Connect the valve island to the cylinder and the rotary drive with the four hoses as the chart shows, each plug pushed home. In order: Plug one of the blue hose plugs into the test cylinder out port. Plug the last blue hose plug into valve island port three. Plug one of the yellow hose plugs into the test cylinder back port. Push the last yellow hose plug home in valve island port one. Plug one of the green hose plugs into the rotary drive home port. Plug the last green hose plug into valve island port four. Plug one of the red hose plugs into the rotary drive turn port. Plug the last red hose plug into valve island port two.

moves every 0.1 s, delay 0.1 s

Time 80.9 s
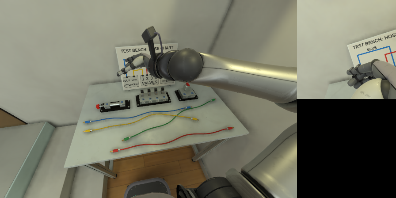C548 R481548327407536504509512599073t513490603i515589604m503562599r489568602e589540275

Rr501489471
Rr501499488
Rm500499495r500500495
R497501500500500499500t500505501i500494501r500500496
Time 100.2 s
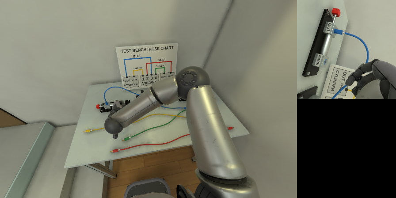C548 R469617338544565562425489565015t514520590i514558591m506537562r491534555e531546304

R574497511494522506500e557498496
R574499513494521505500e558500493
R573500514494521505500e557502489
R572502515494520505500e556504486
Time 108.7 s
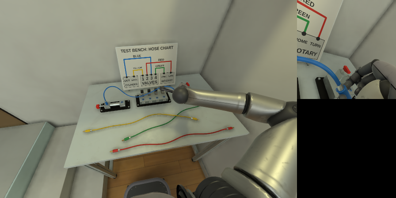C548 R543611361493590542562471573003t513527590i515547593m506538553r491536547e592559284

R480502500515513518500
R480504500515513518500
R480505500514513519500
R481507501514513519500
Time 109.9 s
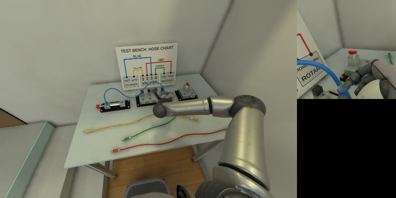C548 R525619365475550583595496531003t513527590i515547593m506538553r491536547e577569300

R493518506502502503500
R496513504
R497507502
hold
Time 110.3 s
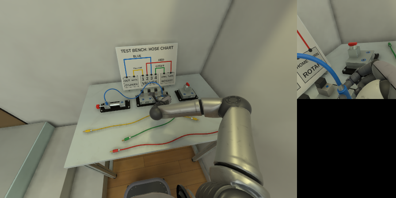C548 R523625367476545586596500527003t513527590i515547593m506538553r491536547e572573302

hold
hold
R495500505501500500500
R490501512502500501500
R485503518503500503500
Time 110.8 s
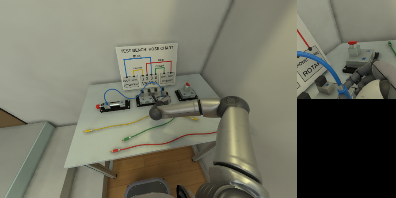C548 R522626368476545586596500527003t513527590i515547593m506538553r491536547e572574303

R484505520504500505500e484511508
R485508518506499506500
R488510515507499506500
R492508509
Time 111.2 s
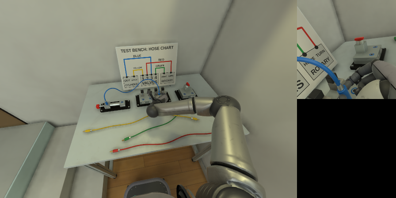C548 R518627374474541588596503527003t513527590i515547593m506538553r491536547e567576305

R495504504503500503500
hold
hold
hold
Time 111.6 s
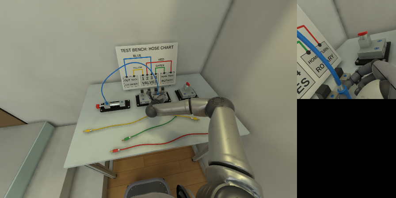C548 R516629376472536589596506528003t513527590i515547593m506538553r491536547e565578306

hold
hold
hold
hold
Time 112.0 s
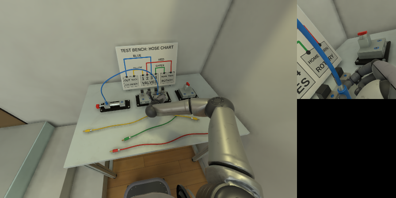C548 R516629376472536589596506528003t513527590i515547593m506538553r491536547e565578306

hold
hold
hold
hold
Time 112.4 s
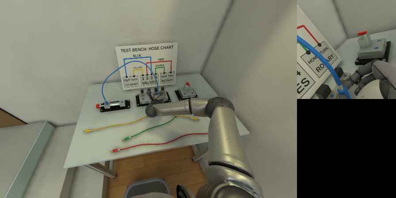C548 R516629376472536589596506528003t513527590i515547593m506538553r491536547e565578306

hold
Rt504511495i503488491m500500499
hold
R500500500
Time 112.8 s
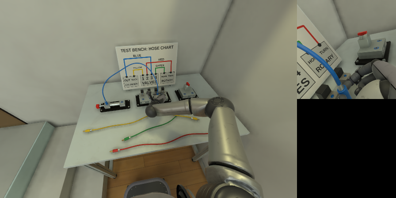C548 R516629376472536589596506528003t513526590i515547593m506538553r491536547e565578306

R500503500
R500505500
R500506499
R499505499t500512495i502488492
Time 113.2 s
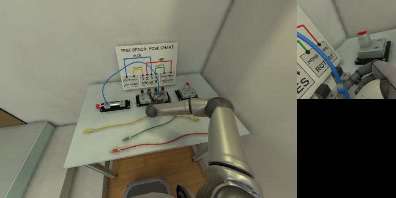C548 R516629377472536589596506528004t516526590i515547592m506538552r491536547e565579306

hold
R499502499
R500502499
R500503499496500498500
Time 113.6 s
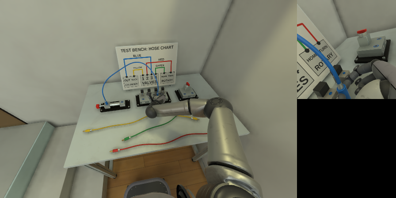C548 R516631377472536589596506528003t515526590i517547592m506538552r491536547e564579306

R500503500488500496500t501514494i501486491
R499504500482500494500t501516492i501484489
R499505500478500493500t501519490i502483487
R498506499481500494500t502521489i504481485
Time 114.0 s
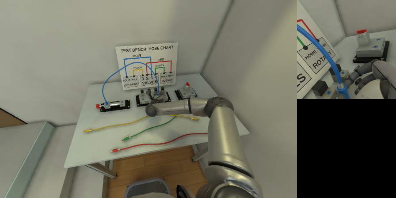C548 R517631377473544586596505527004t516526590i516547592m506538552r491536547e564578307

Rt501523487i504479483
Rt501523486i505478482
Ri505478481
hold
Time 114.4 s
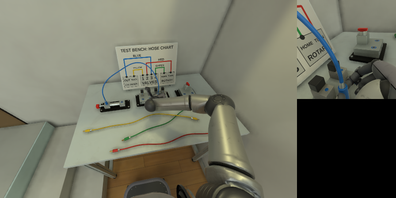C548 R517632377476558578596505526003t516527590i516547592m506538552r491536547e563575306

R497503497499499500500
hold
hold
hold
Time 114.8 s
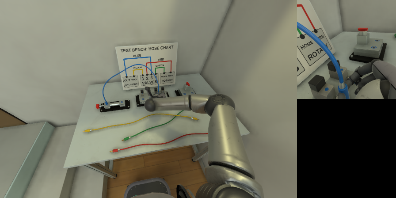C548 R517632377476558578596505526003t516527591i516547592m506538552r491536547e563575307

R497503497501500494500
R496504496503500488500
R495507496503500487500
R495510496502500490500
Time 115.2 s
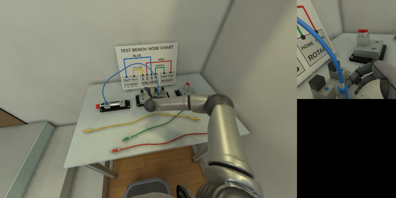C548 R516632377479558578597500526003t516527591i516547592m506538552r491536547e562575307

R496513497
R497514497500499497500
R497518497499499497500
R496519497499499497500
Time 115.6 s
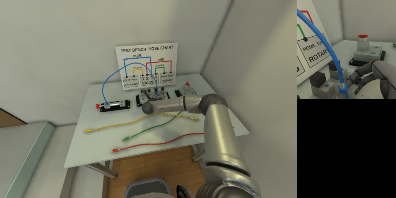C548 R516634377484557580596491526003t517527590i516547592m506538552r491536547e559576309

R496518498499500496500
R496512498
R498506498497499502500
R499500498496499507500
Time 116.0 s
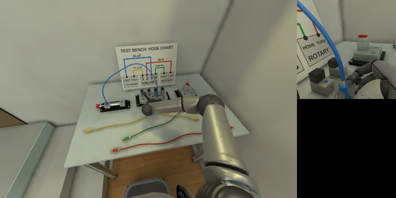C548 R516635377486557581596488526002t518528590i516548592m506538552r491536547e557578309

R500498498496499508500
hold
hold
hold
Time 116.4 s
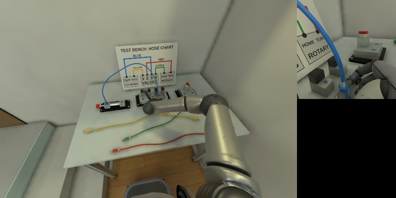C549 R516635376481558579596495527003t517528590i516548593m506538552r491536547e560576308

Rt501522485i505478481
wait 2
R499498498
R499497498t500512494i502487492
Rt500500499i500499500
Rt500498500i500501500
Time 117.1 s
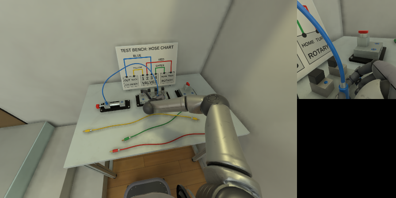C549 R516635376481559579596496527003t517527590i516548593m506538552r491536547e560576307

Rt500497500i499503500
Rt500496500i499503500
Rt499493500i499509499m500499502r500499502
R499499499t499495500i499509499m500499506r500499504
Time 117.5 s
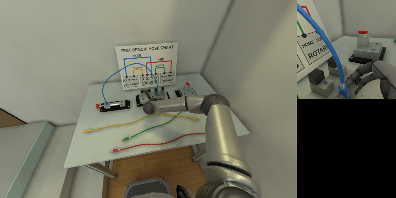C548 R516634376481559579596496527009t516523590i515551593m506538552r491536547e561576307

Rt498498500i499506499m500499507r500499504
Rm500500507r500499505
Rr500499504
Rm499500503r500499504
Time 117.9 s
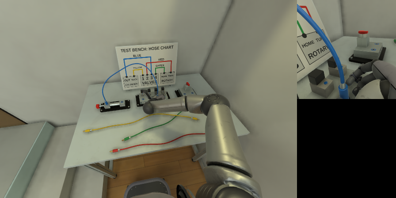C548 R516634376481559579596496527015t515520590i514559592m506536560r491534552e560576308

R499499499
R500498497
R501496492e505501499
R502491484e510498497
R503486473e515495495
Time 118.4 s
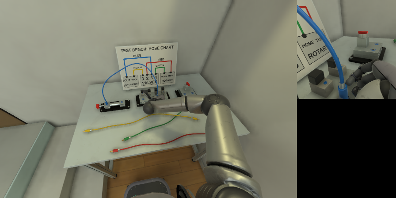C548 R516634375481559579596496527015t514520590i514559592m505536562r491534555e561576307

R502481462500498499500
R499476451499493498500
R494474447498487497500
R487475448497481496500
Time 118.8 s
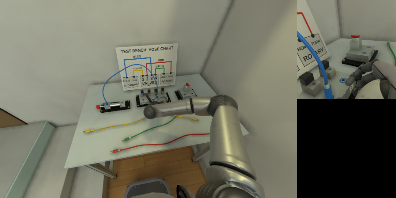C548 R517631365479559578596495529015t514520590i514559592m505536562r491534555e567575305

R480478454496478496500
R473481460496476495500
R466484466496475495500
R461486470496475495500e499489498
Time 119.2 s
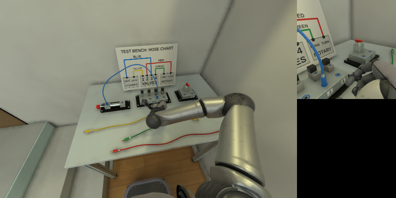C548 R512624350466563570587493549015t514520590i514559592m505536562r491534555e573569302

R456488474496475495500
R452489476496475495500
R449491477496475495500
R446492476496475495500
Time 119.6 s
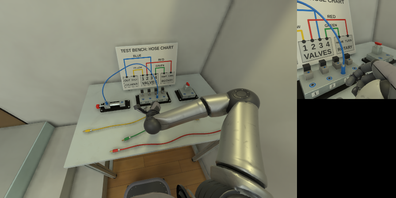C548 R499619341452568556570491571015t514520590i514559592m505536562r491534555e571564302

R445495475496475495500
R444496475496475495500
R442498475495475496500e470494509
R439500476495475496500e467497510
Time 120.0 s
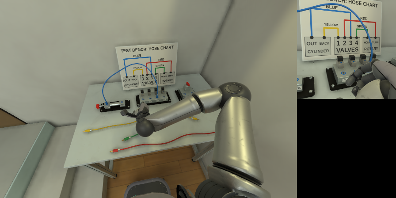C548 R482617333443573539548491587015t514520590i514559592m505536562r491534555e563560305

R436503478495475496500
R433506480496475495500
R431509483496475495500
R429512484497476496500
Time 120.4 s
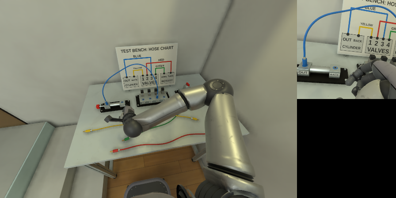C548 R462618325439577519523494597015t514520590i514559592m505536562r491534555e551559308

R430517487497477496500e451511504
R431523488496478497500e450517502
R437529490497480497500e452522500
R445534492497484497500
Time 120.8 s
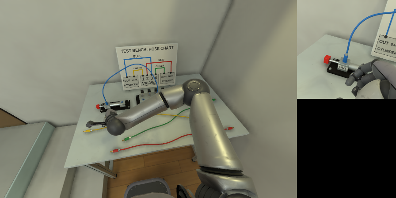C548 R440623320441581500497497600015t514520590i514559592m505536562r491534555e536561309

R458535494498488498500
R471532496
R484524497
R492514498
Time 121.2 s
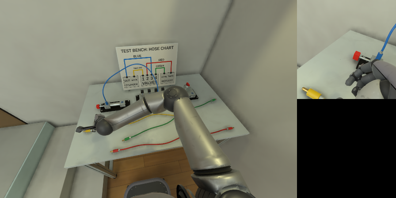C548 R426633318444582490483501598015t514520590i514559592m505536562r491534555e523568308

hold
hold
hold
hold
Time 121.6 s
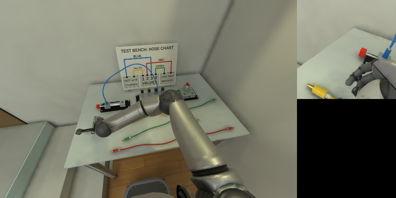C548 R423638317444582489481501598015t514520590i514559592m505536562r491534555e520571308

hold
hold
R501500500
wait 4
R492502499
R485505498501501500500
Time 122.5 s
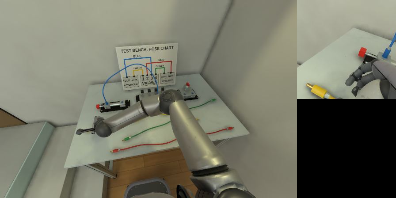C548 R424638317444582489481501598015t514520590i514559592m505536562r491534555e521571308

R477511496
R474515495
R478517496501501500500
R485516497
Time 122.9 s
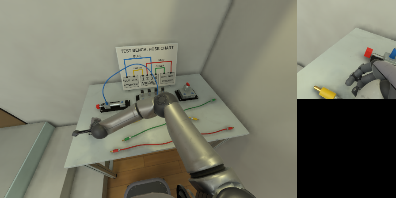C548 R418641317444582489482500598015t514520590i514559592m505536562r491534555e515574306

R492515498
R497513499
R499509499
hold
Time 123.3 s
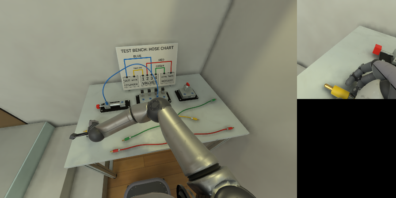C548 R414646316444582490483500598015t514520590i514559592m505536562r491534555e511578304

hold
Rt500504500i501495500
Rt500505500
Ri501494500
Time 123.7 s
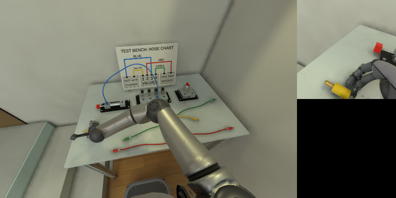C548 R414647316444582491483499598014t514521590i514558592m505536562r491534555e510579304

Ri500494500
Rt500501500i500494500
Rt500497500i501494500
Rt500496500i501494500
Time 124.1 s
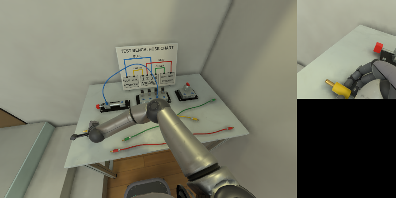C548 R414647316444582490483500598006t514525591i515551592m505536562r491534555e510579304

hold
Rt500504499i500497498
Rt501508498i501496496m500500498r500501498
Rt501510497i501494495m501500497r500500498
